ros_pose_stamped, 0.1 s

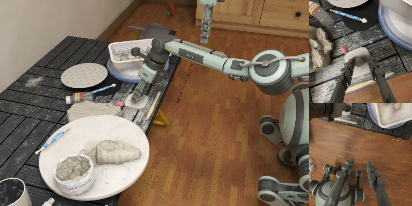R 573 -113 532, 0 0 -100, 0 -100 0, 37. L 774 14 331, 40 -7 -91, -17 -99 0, 37. Camera 475 809 972, 23 -75 -63, -96 -28 -1
right_pose: {position: {x: 0.5732, y: -0.1134, z: 0.5323}, orientation: {x: 1.000, y: 0.000, z: 0.000, w: 0.000}}
right_gripper: {position: 0.0371}
left_pose: {position: {x: 0.7744, y: 0.0139, z: 0.3315}, orientation: {x: 0.975, y: -0.083, z: 0.205, w: 0.018}}
left_gripper: {position: 0.0370}

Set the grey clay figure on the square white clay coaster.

right_pose: {position: {x: 0.5731, y: -0.1135, z: 0.5322}, orientation: {x: 1.000, y: 0.002, z: 0.000, w: 0.000}}
left_pose: {position: {x: 0.7744, y: 0.0139, z: 0.3324}, orientation: {x: 0.975, y: -0.083, z: 0.205, w: 0.019}}
